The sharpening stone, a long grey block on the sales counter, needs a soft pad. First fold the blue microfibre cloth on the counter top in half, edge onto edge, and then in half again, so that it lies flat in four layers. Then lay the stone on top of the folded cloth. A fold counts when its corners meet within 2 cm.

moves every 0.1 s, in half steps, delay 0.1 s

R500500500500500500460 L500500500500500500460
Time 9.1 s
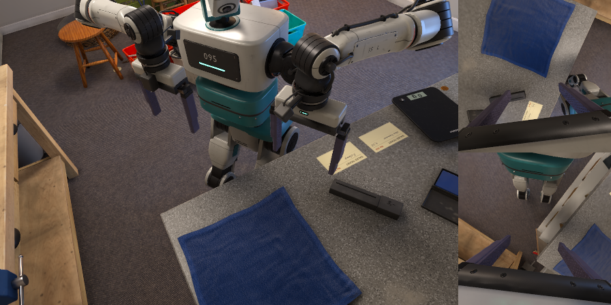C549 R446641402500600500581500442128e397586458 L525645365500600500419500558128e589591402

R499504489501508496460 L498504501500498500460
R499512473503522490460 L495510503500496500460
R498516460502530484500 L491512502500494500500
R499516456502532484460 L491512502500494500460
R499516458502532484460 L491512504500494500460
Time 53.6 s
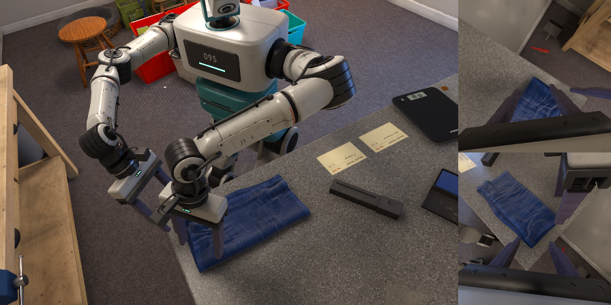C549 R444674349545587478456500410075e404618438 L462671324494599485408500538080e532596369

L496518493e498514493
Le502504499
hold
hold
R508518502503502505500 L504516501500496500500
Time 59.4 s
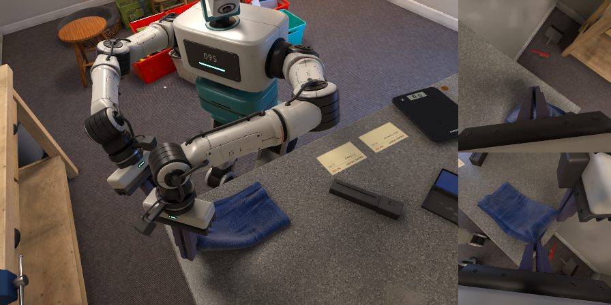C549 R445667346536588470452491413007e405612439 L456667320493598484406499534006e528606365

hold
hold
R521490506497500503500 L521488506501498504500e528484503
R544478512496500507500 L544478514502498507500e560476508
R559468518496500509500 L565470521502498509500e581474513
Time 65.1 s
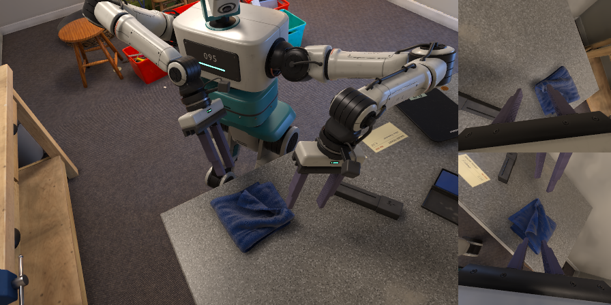C549 R478662373527583451452467418034e405584454 L523663345475596489404473489066e598612401

R486490513 L559494520510466492500
R484490512 L559492520510466492500
R484490512 L559494520508466492500
R486492513 L558494522508466492500
R486492513 L558492522510466492500
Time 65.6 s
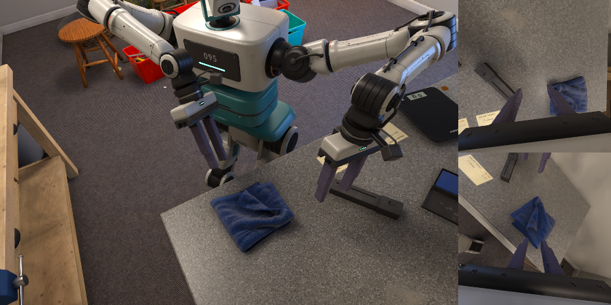C549 R473658377527583451452467418034e401582458 L542661351486598490414483452066e601602414

R486490513 L559492520510466492500
R487492511 L557494519508466492500
R489494511 L555496521508466492500
R489494511 L543498518508466492500
R484492514e489492520 L534504513508468492500
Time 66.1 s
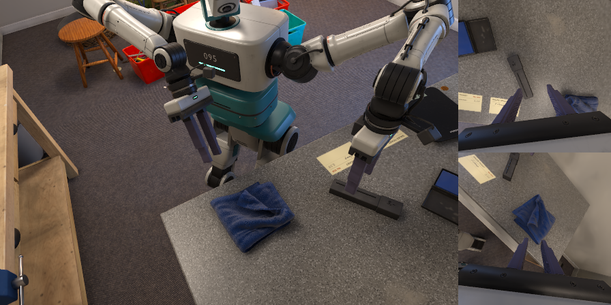C549 R470656380527583451452467418034e397581462 L556659356494600495431492428066e600595424

R469486531 L536520514508478494500
R455480544 L536532514503488497500
R455482546 L523536508
R465490538 L510534503
R482496520 L502522501
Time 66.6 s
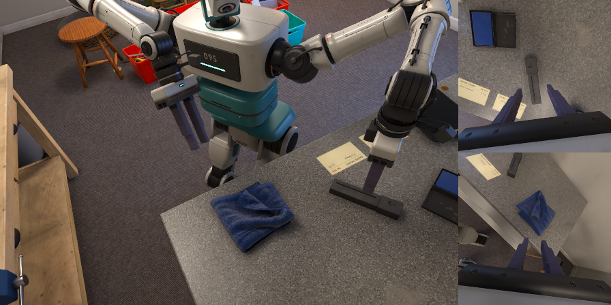C549 R460652389527583451452467419034e388580473 L566665360500600499448499414066e600594428

hold
hold
L498500499500502500462
R503504495501500498500 L489500503500514500500
R510510492502502494500 L479498509500528500500
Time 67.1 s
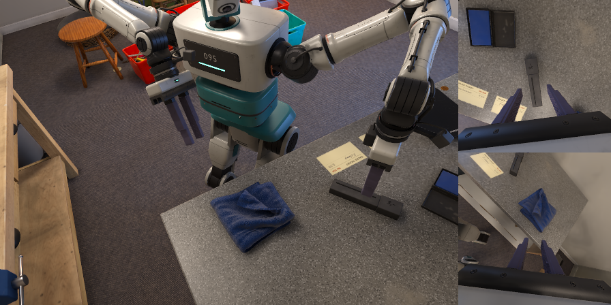C549 R458651392527583451452467418034e386580476 L567668360500600499448499415066e600594428

R513512491503502495500 L475498510500534500500
R513510489503502495500 L475498510502536501500
R515510490502500492500 L473498509502536501500
R513510491502500492500 L473498509500534500500
R510510492502502494500 L475498510500534500500
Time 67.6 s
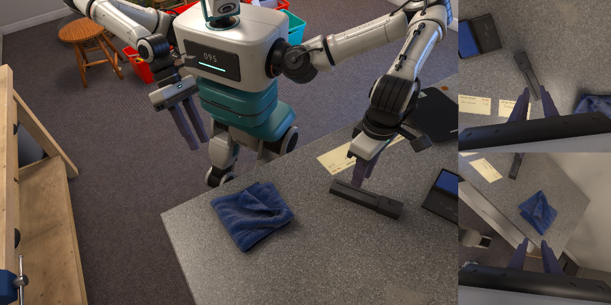C549 R461654389531582453450472418034e387582472 L560667363500600500424500435028e601597425

R513510491502502494500 L475498510500534500500
R515512490502502494500 L475498510500534500500
R515512491503502495500 L473500509500534500500
R513510491502502494500 L473498509500534500500
R513510491502500492500 L475498510502534501500
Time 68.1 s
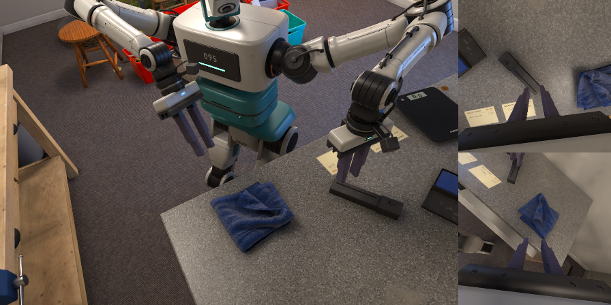C549 R465657387535582454447477418034e388585468 L553667365500600500407500464028e602599422

R513510491502500492500 L475498510502534501500
R513510491502502494500e507502489 L475498510500534500500
R513510491502502494500e509502488 L475498510499534502500
R513510491503502495500 L475498508499534502500
R513512491503502495500 L473500509500536500500
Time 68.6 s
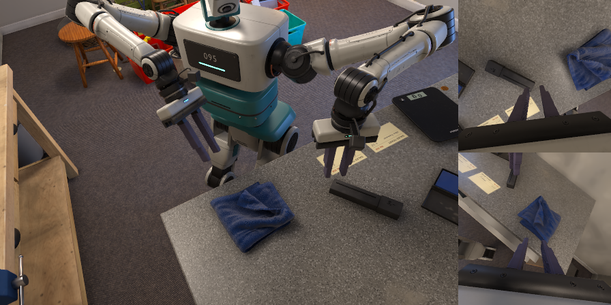C549 R469660384539580455445482419034e389587464 L545666368500600500400500497028e602603418

R513510491502502494500 L473500509500536500500
R513510491502500492500 L475498510500534500500
R513510491502500492500 L475498510500534500500
R513510491502502494500 L475498510502534501500
R513510491502502494500 L475498510502534501500
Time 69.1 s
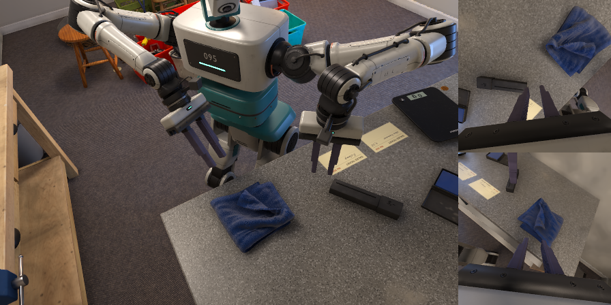C549 R472663382544579457443487419034e389590460 L539666371500600499404500527028e601607411

R513510489502502494500 L475498510500534500500
R513510491503502495500 L475498508500534500500
R512510493503502495500 L475498510500534500500e489516470
R513510491502502492500 L475500510500534500500e486502476
R510510492502500492500 L475500510500534500500e488492482
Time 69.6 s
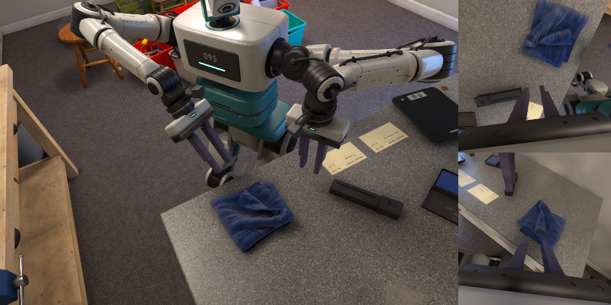C549 R476666379547578458441493420034e391594457 L531665373500600500420500560028e599613402

R510508494502500494500 L475498508500534500500e488488484
R510506494502502494500 L478500506500534500500e488492484
R508508494502502494500 L478502505501534502500e487492486
R511514490502502494500 L470506503501530502500e483482485
R516520488 L461514500500524500500
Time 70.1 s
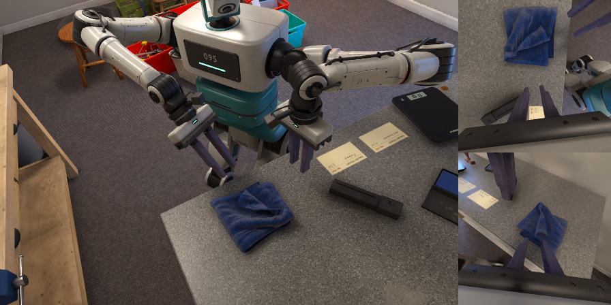C549 R479668377552575459439498420034e390598454 L525665376500600500445500583028e595610397

R523532485501500498500 L446534494
R524540481 L436548485499504502500
R519536482 L445546481499500502500e447464465
R513526489 L461536483e460484471
R507514496 L478520490
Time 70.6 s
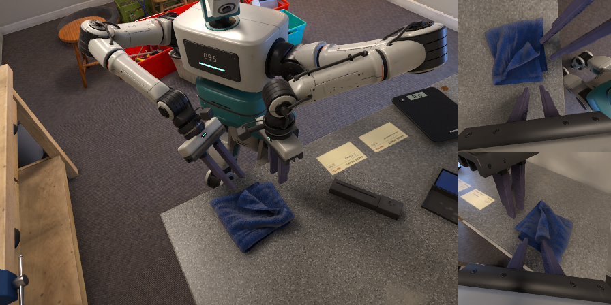C549 R484676373553574459439500421034e395602448 L512673374501600500455500589028e582596390

hold
hold
hold
hold
hold
